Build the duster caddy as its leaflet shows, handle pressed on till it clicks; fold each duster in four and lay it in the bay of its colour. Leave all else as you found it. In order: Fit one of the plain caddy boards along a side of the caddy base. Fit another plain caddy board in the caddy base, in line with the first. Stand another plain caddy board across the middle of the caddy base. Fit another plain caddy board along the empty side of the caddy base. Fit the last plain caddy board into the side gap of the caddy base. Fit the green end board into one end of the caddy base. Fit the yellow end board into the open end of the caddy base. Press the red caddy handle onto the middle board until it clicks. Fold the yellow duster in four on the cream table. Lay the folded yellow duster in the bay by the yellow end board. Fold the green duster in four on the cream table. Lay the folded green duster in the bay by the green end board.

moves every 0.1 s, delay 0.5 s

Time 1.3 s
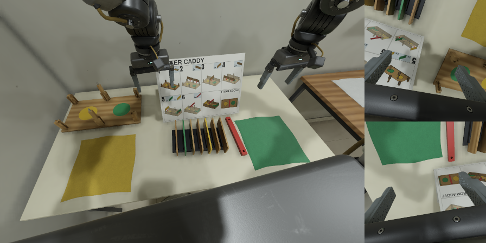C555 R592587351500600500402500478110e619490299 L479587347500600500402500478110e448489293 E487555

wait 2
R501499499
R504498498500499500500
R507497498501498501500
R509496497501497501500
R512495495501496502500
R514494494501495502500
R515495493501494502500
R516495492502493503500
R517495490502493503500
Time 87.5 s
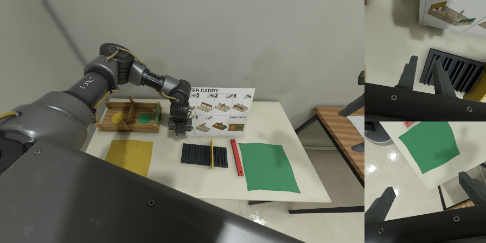C555 R620582296500600500536500593110e640498239 L507663337500600501600500492028e455566351 E520555

L548500480500501500500
L536506485
L522511491
L509509497
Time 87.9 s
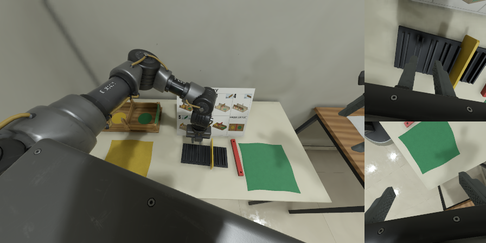C555 R620582296500600500536500593110e640498239 L528663327500600500599500490028e477568345 E520555

hold
hold
hold
L500508499
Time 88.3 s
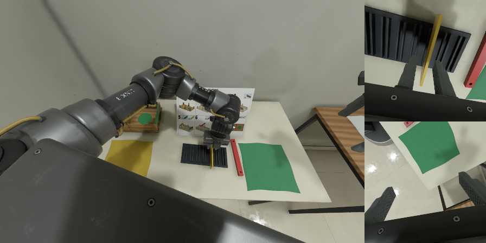C555 R620582296500600500536500593110e639498239 L544665320499600500599501489028e492570337 E520555

L500516499500501500500
L499519499
L499518500
L499517499500500499500
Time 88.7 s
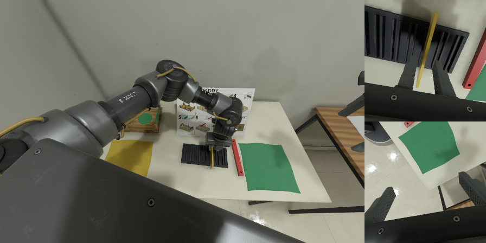C555 R620582296500600500536500593110e640498239 L545666320500600500599500489028e494570336 E520555

L500515500
L500509500
hold
hold
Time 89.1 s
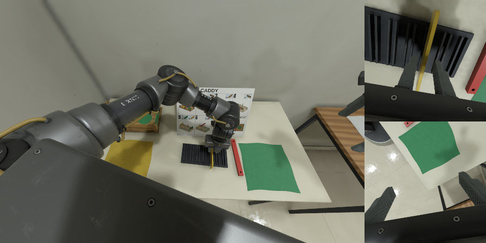C555 R620582296500600500536500593110e640498239 L545673320499600500599501488028e494575335 E520555

L499499500500500500472
hold
hold
L500500500
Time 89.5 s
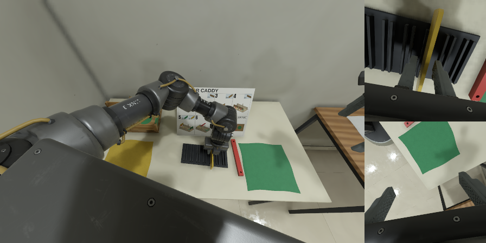C555 R620582296500600500536500593110e640498239 L545678320500600500599500488028e494578334 E520555

hold
hold
L500498500
L500487500
L498475501
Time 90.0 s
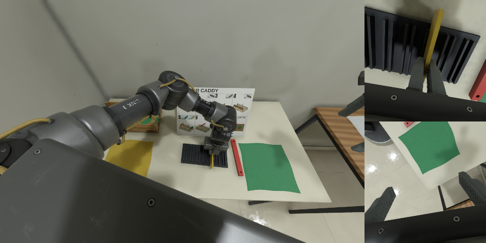C555 R620582296500600500536500593110e640498239 L545677320500600500599500488005e494578334 E520555

L491464503
L481459507
L466468513
L454480517500499501500e457481523
L448488520e452486521
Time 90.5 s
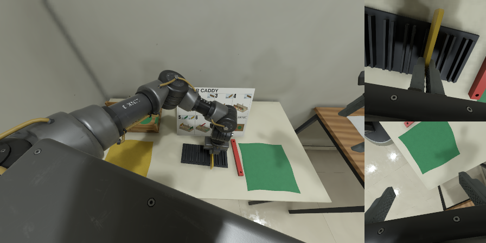C555 R620582296500600500536500593110e640498239 L545675319500600500599500488005e493577334 E520555

L447490521499499500500e449488518
L447492520499499500500
L448492520
L448491520500499501500
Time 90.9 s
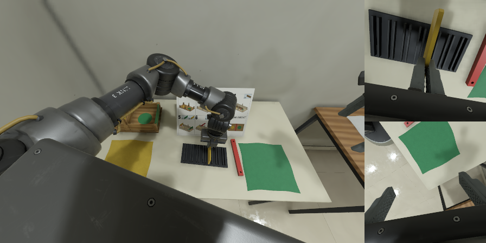C555 R620582296500600500536500593110e640498239 L534659324500600501599500488005e480565345 E520555

L449491519
L448491520
L448492520500499500500
L447491520e444488493
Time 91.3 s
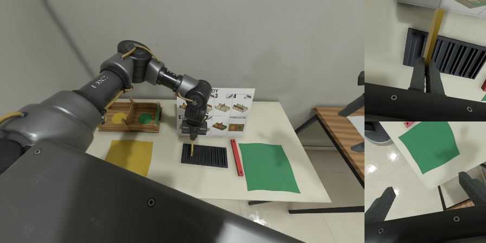C555 R620582296500600500536500593110e640498239 L512655333501600500599499490005e457561351 E520555

L448491520e446485490
L449491519500499500500
L449491519
L450491520500499501500
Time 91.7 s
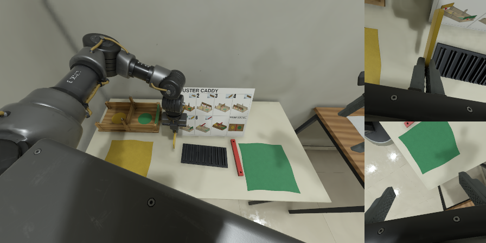C555 R620582296500600500536500593110e640498239 L490651341500600500600500491005e433557352 E520555

L449491520
L449492520
L448491520500499500500
L448491520e466492478
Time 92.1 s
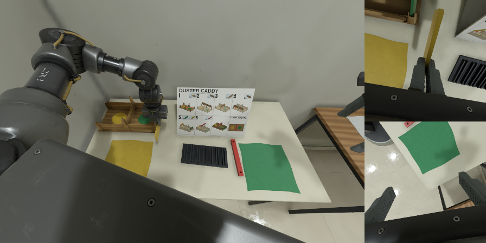C555 R620582296500600500536500593110e640498239 L467648350501600500600499492005e410552346 E520555

L449491520
L449491520501499501500
L449491520
L449491520500499500500
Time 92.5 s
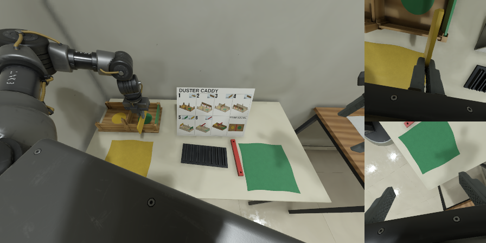C555 R620582296500600500536500593110e640498239 L445644359500600500600500493005e392549337 E520555

L449491520500499500500
L449491520
L449492520500499501500e496495496
L448492520e500495500
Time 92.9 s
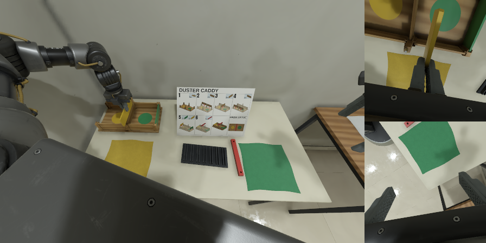C555 R620582296500600500536500593110e640498239 L426640367500600500600500494005e384547331 E520555

L449495520501499501500e505498504
L452508519
L458522517
L472538511
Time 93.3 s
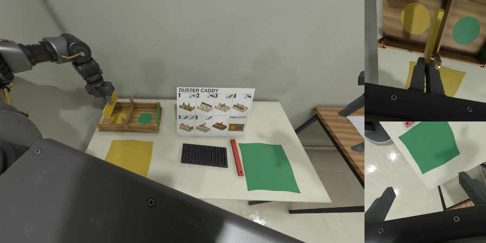C555 R620582296500600500536500593110e640498239 L401636377501600500600499495005e377546325 E520555

L486547507
L496544503
L500533500
L502519499
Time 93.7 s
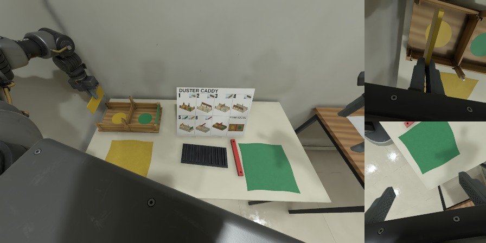C555 R620582296500600500536500593110e640498239 L382636384501600500600499497005e379547327 E520555

hold
L501500500
hold
L501501500
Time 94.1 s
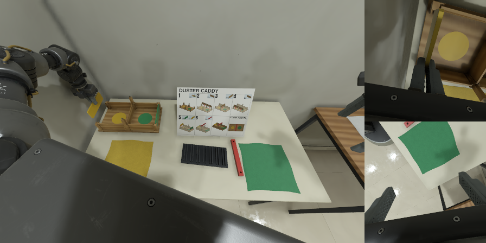C555 R620582296500600500536500593110e640498239 L373655387500600500600500496005e387559332 E520555

L501505500
L501509501
L500510500
L499509500
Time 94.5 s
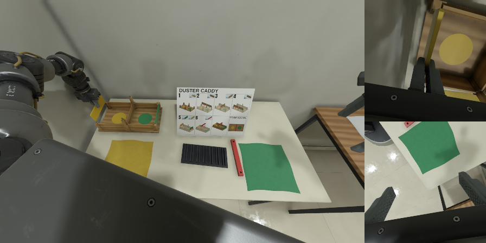C555 R620582296500600500536500593110e640498239 L373658388500600501600500497005e387560333 E520555

L500509500
L500508500
L500505500
hold
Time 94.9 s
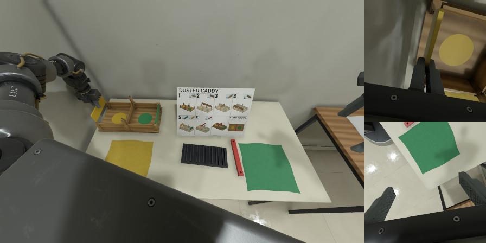C555 R620582296500600500536500593110e640498239 L374660388500600500600500496005e388562333 E520555

hold
L500509500
L500519499499499500500
L500524499
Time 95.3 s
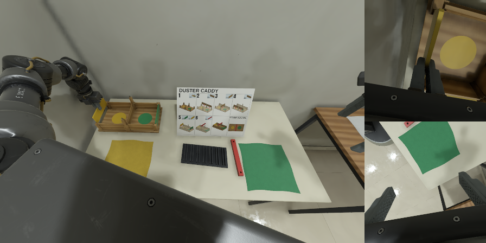C555 R620582296500600500536500593110e640498239 L374665388500600500600500496005e390565334 E520555

L500522500500500500500
L500517500
L500511500500500500519
L500505500
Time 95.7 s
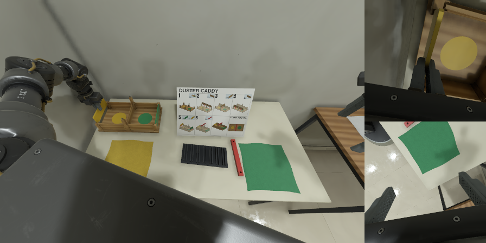C555 R620582296500600500536500593110e640498239 L374666388500600500600500496005e391566335 E520555

hold
hold
R499501500500500500497 L500498500
R497508502500503500500 L500487500
